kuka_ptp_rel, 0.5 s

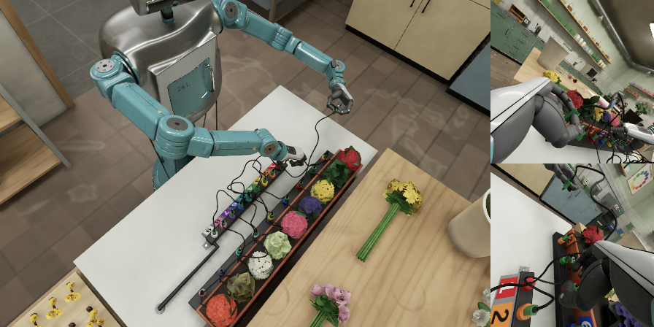R joints 101 8 -116 72 85 -28 17, 582 52 963, 12 1 -99, 58 81 8, 12, tips 18 28 106, 17 66 108, 6 44 74. L joints 34 49 -23 66 142 -53 -7, 570 323 1025, 8 -99 -10, -100 -8 -1, 1, tips 17 -35 107, 19 -57 109, 6 -45 63. Torso joints 336. Base. Camera 790 -507 1945, -30 40 -87, 74 67 5

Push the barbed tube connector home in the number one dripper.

R: PTP_REL {A1 -6.48, A2 -4.56, A3 2.21, A4 -10.79, A5 8.31, A6 -2.86, A7 -19.34}
R: GRIP(12.1)
L: PTP_REL {A1 -0.06, A2 -0.06, A3 0.01, A4 -0.08, A5 0.01, A6 -0.03, A7 -0.12}
L: GRIP(0.0)
SET_torso({t1 0.8})
